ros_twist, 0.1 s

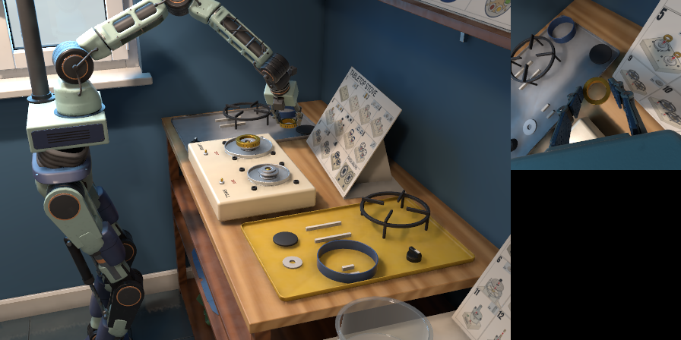R 695 -9 937, 34 50 -80, 83 -56 1, 59. Base. Camera 50 -1770 1667, 26 86 -44, 96 -29 -1

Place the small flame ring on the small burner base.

twist: {linear: {x: -0.111, y: -0.203, z: 0.044}, angular: {x: -0.02, y: 0.01, z: 0.17}}
gripper: {position: 0.049}
cmd_vel: {linear: {x: 0.000, y: 0.000}, angular: {z: 0.00}}
